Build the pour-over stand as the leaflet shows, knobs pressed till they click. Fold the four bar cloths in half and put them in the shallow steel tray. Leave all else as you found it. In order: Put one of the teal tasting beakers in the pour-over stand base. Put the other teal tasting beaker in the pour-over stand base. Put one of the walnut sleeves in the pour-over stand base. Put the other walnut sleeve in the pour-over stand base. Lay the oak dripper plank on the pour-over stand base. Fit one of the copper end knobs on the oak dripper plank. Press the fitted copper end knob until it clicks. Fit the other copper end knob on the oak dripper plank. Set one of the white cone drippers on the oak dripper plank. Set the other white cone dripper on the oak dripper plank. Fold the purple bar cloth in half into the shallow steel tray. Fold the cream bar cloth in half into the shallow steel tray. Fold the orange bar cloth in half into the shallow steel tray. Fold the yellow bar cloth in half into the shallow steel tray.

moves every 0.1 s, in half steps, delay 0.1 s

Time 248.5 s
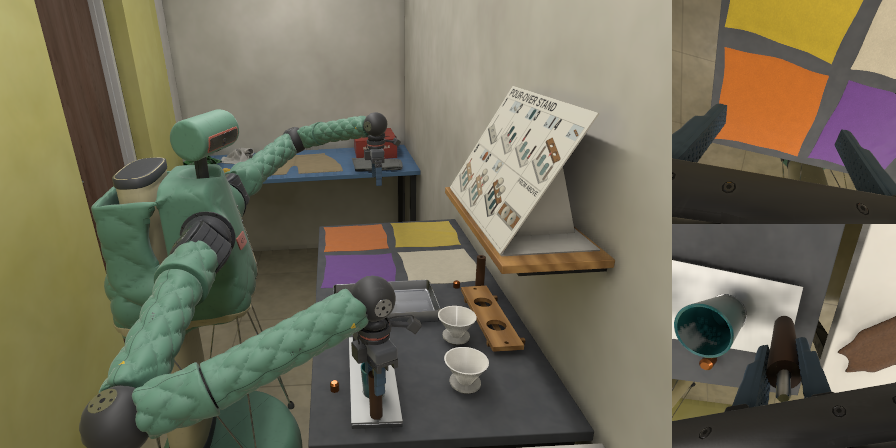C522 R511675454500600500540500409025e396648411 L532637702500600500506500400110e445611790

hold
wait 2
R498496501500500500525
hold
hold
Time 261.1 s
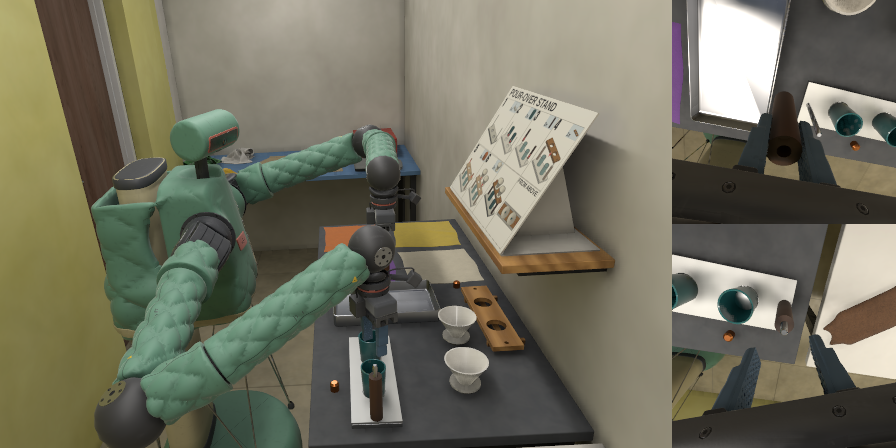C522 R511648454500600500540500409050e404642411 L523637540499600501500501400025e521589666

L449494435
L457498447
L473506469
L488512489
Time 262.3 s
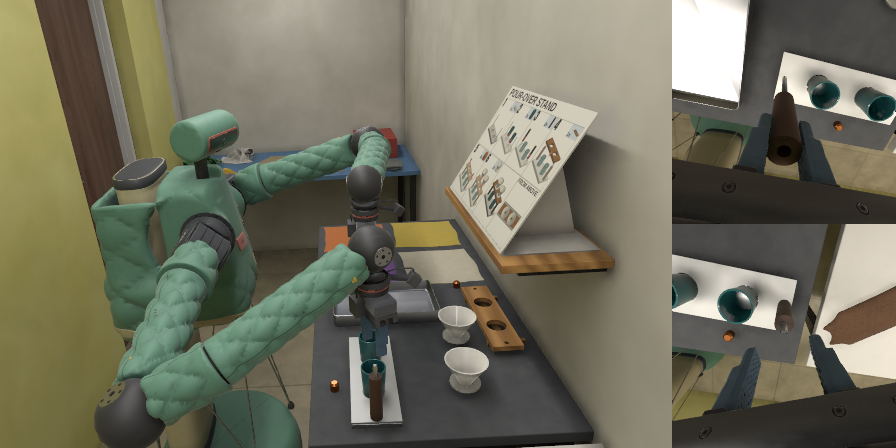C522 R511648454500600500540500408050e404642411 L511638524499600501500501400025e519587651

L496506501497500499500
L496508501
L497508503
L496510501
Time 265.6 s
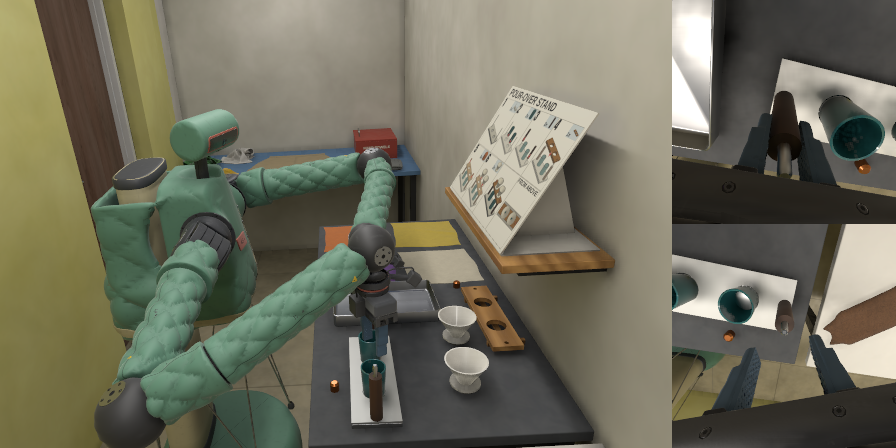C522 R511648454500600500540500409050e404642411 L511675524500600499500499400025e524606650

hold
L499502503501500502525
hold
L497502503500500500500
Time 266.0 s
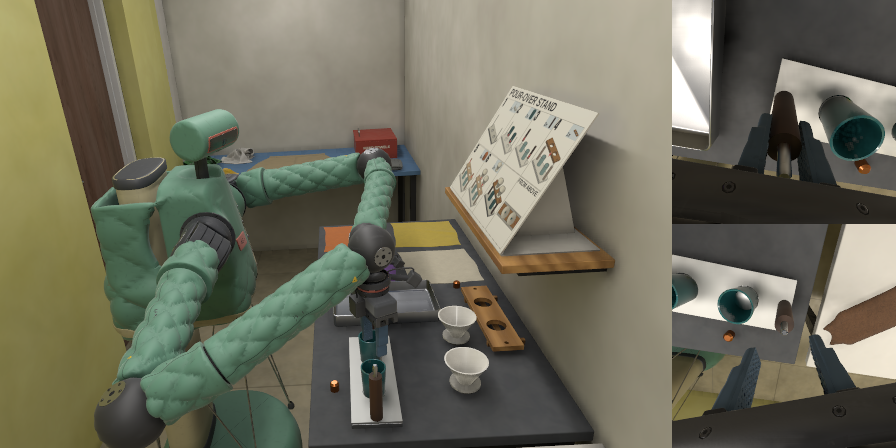C522 R511648454500600500540500409050e404642411 L511675524500600500500500400025e524606650

hold
hold
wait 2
L498496501
hold
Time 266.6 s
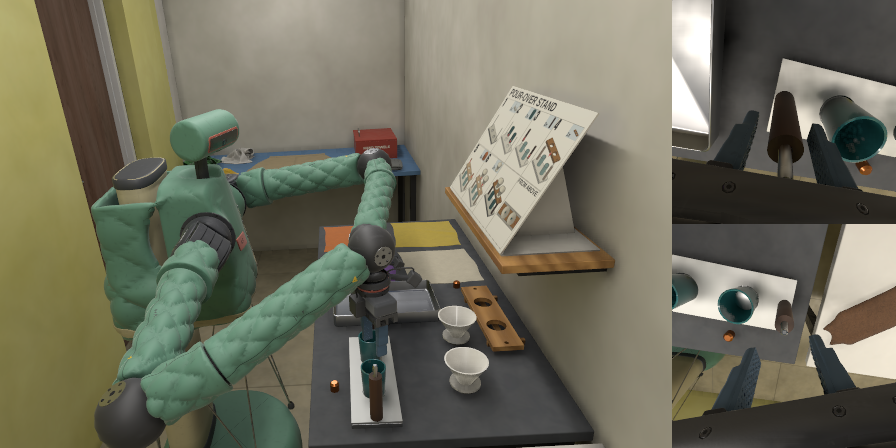C522 R511648454500600500540500409050e404642411 L511676524500600500500500400050e524606650

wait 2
L497488503
L497474503
L499454503500502500500
L499436503500504500500
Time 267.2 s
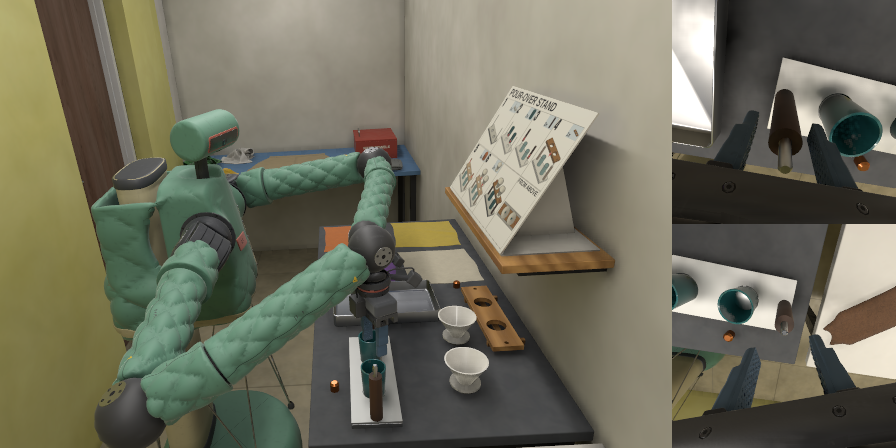C522 R511648454500600500540500409050e404642411 L511673524500600500500500400050e524605650

L501418504500504500500
L505414509499506498505
L511434515499514498500
L518464523500524500509
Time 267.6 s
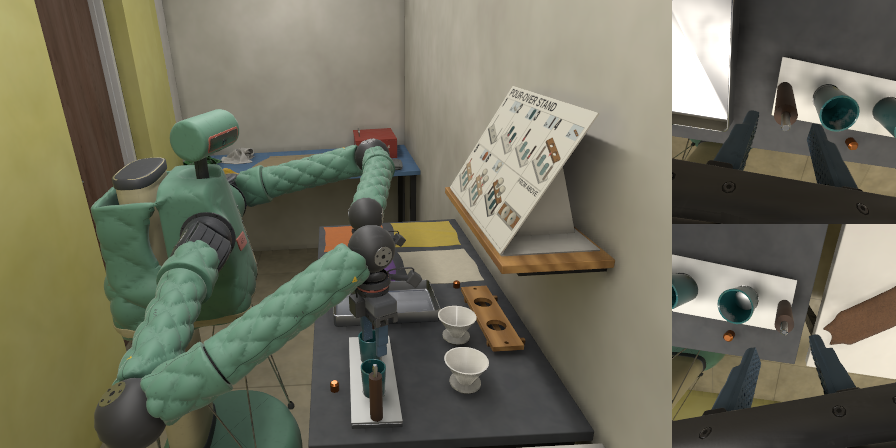C522 R511648454500600500540500409050e404642411 L512657525500600499495499400053e523598651

L524488528500532500500
L527498531500536500504
L528504533500536500500
L530508532500536500505
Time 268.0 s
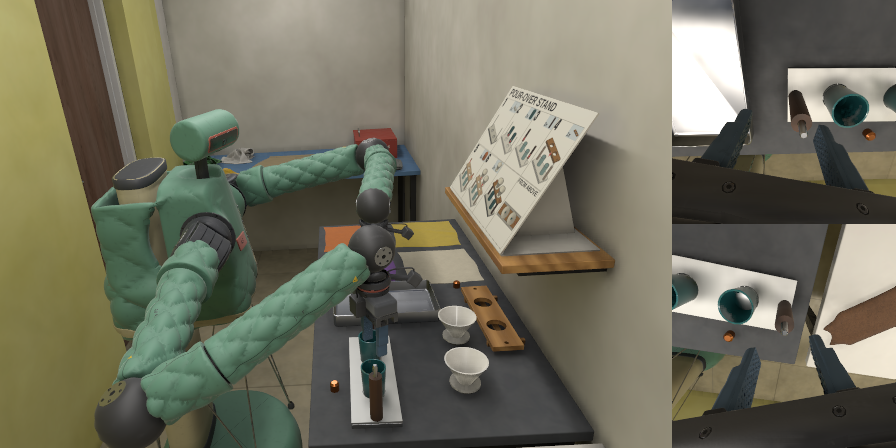C522 R511648454500600500540500409050e404642411 L518655531500600499473499404063e523599657

L530508532500534500500
L530508534502534499504e504518520
L530508534502536499500e504516518
L530508534500536500504
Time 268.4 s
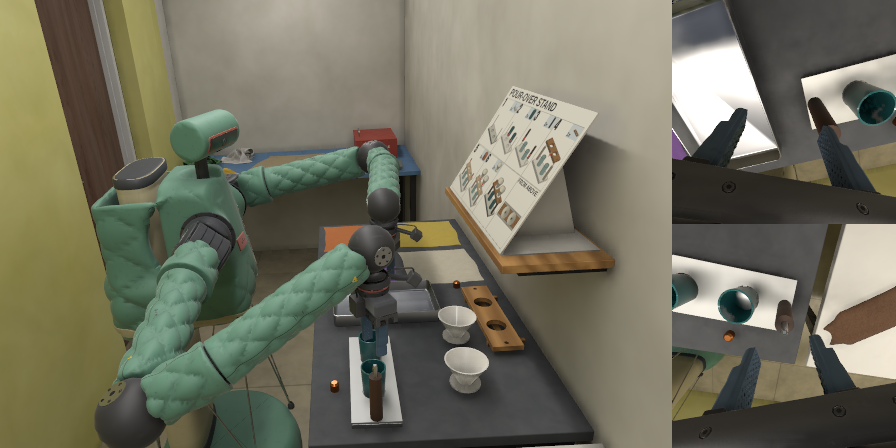C522 R511648454500600500540500409050e404642411 L524657537500600500450500414072e524602663

L530508534500534500500
L530510532499534498504
L529512530499534498500
L530516526500534500505
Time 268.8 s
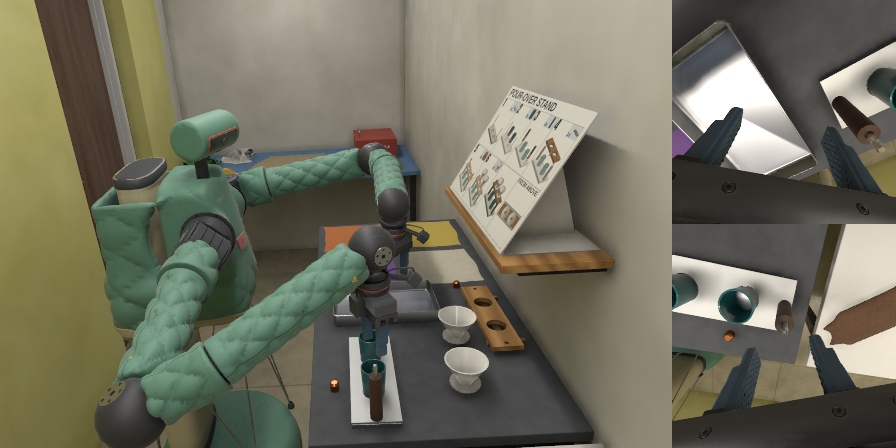C522 R511648454500600500540500409050e404642411 L531660544500600500429500429080e525606670

L531520523500536500500
L533526523500534500504
L534530520500534500500
L535532518500534500505
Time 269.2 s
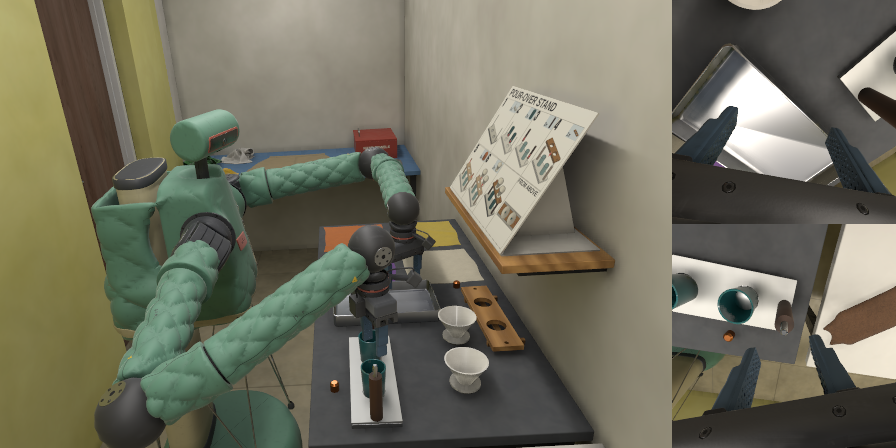C522 R511648454500600500540500409050e404642411 L538665548500600500414499449089e526611674

L535534516500534500500
L532534515499534498505
L527526512499530498500e507588496
Re506496500 L521518512500520500500e507634489
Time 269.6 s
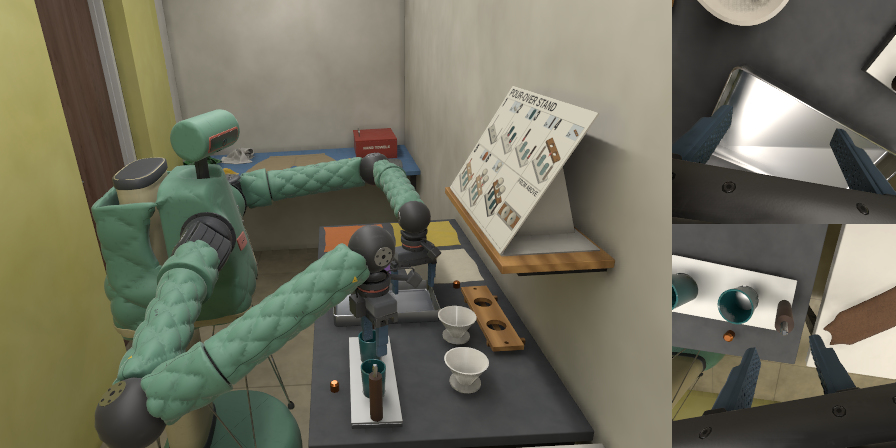C522 R511648454500600500540500409050e404642411 L546672551500600500404500472099e526617677

Re506498500 L512512511500508500500e504606486
Re502490499
hold
hold
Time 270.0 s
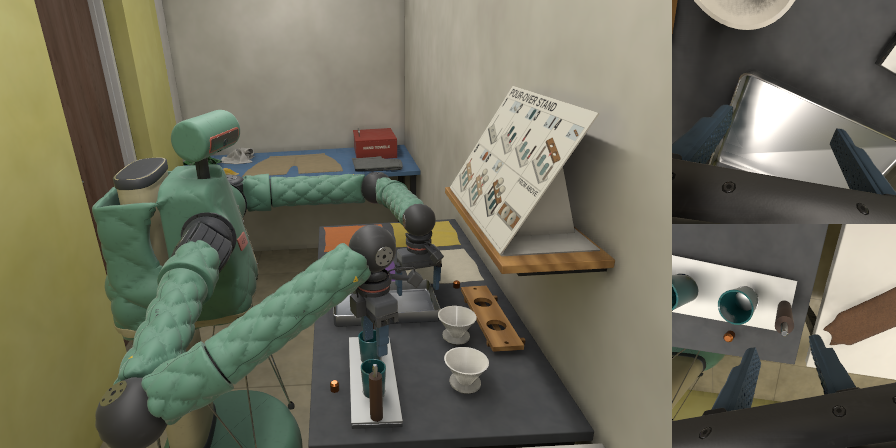C522 R511648454500600500540500409050e404642411 L548675552500600500402500478099e527634677

L496498501
hold
hold
L503498509500498500497
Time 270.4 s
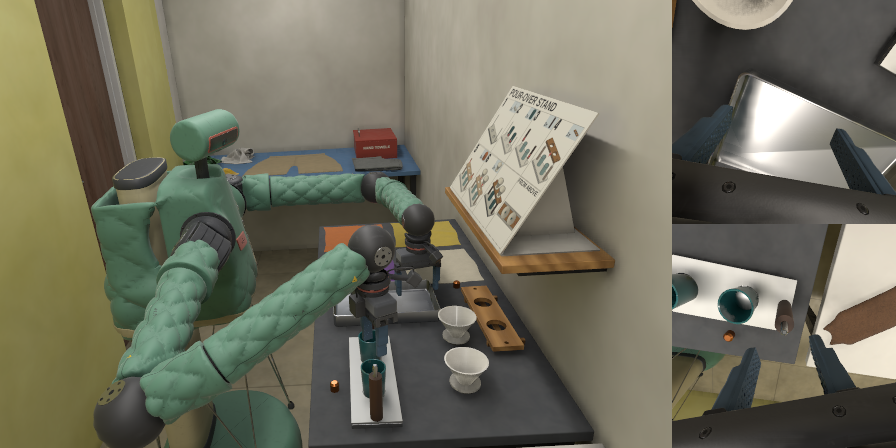C522 R511648454500600500540500409050e403641410 L548675552500600500403500478099e527634677

L509498522500494500493
L521502539500486500500
L533504554500480500493
L544506570500476500500
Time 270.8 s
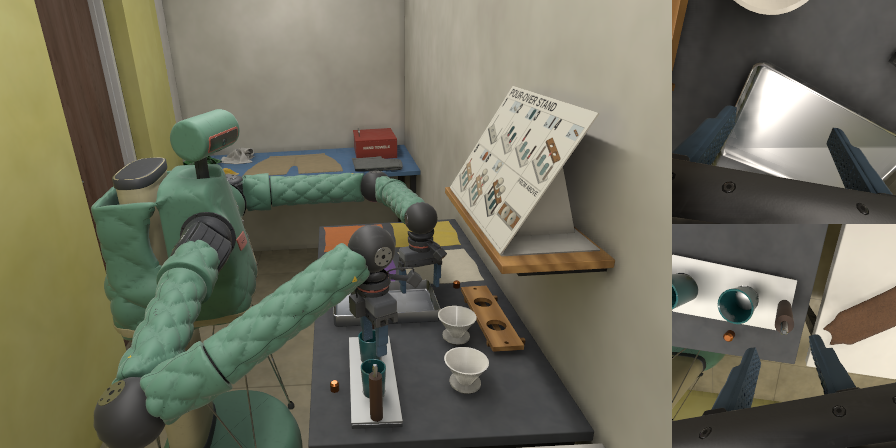C522 R511648454500600500540500409050e403641411 L551675558500600500404500471086e527634680

L551506578500472500493
L554506581500470500500
L554506579500472500493
L558510580500470500500
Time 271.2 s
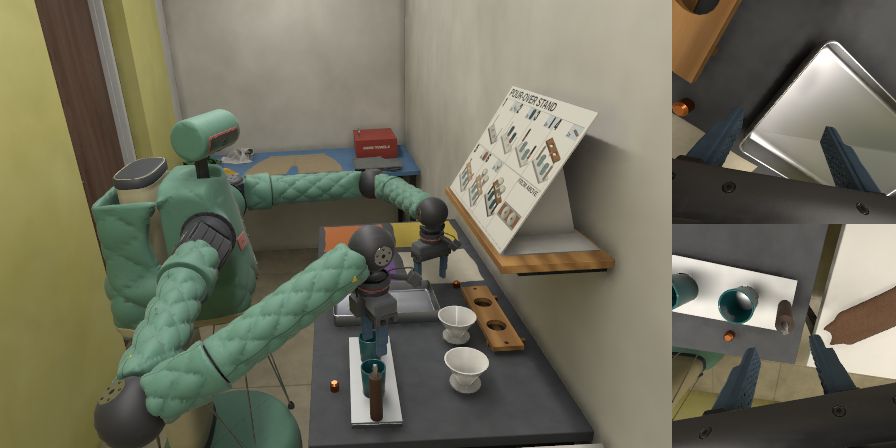C522 R511648454500600500540500409050e403642410 L562677573500600500412499453072e525635692

L561516575500470500493
L562522568500472500500
L566528558499474498493
L561528551501474497500
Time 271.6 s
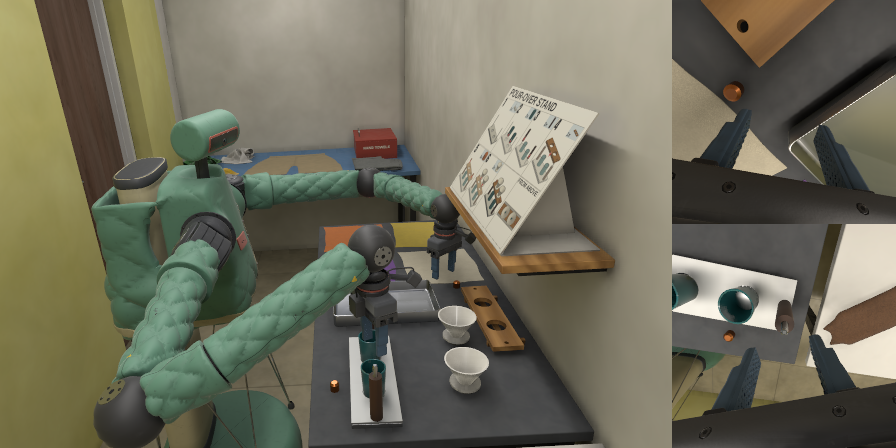C522 R511648454500600500540500408050e403642410 L575682588499600500423499436058e523637702

L554526543502478499493
L537516530500486500500
L523510520500490500496
L510500511
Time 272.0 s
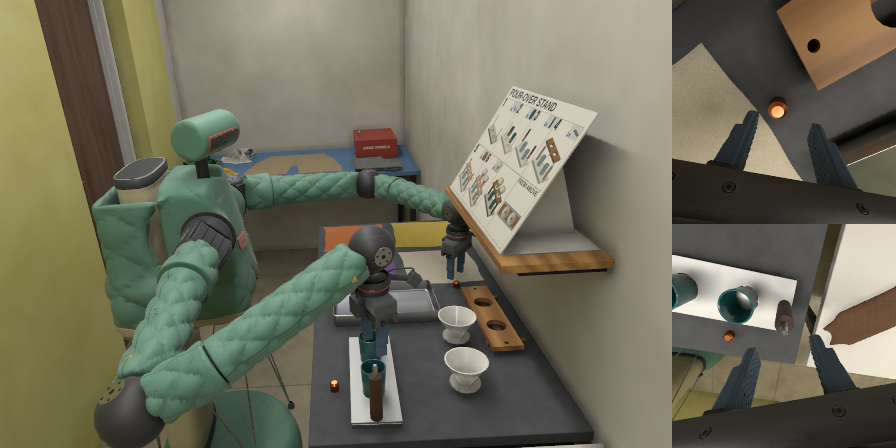C522 R511648454500600500540500409050e403642411 L586687596499600500433499426046e522640705

hold
hold
hold
L498502501
L498510501499500498497
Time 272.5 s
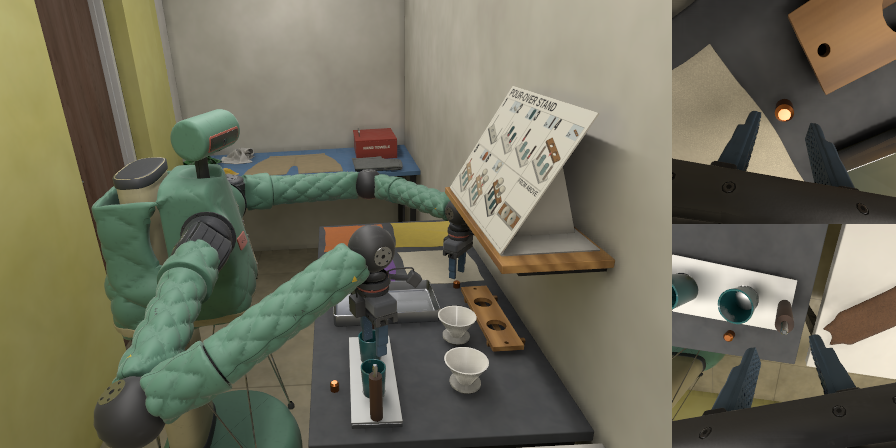C522 R511648454500600500540500409050e403642411 L587687597499600500434500425046e522640705

L498520501
L498528501
L498534501498500501497
L498532501
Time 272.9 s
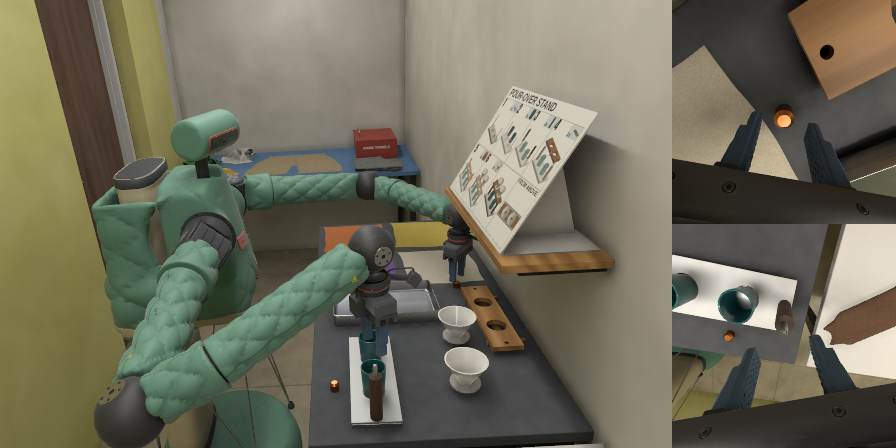C522 R511648454500600500540500409050e403642411 L587691596500600500434500425043e521642705

L499524503
L498512501
L498504501
L498500501
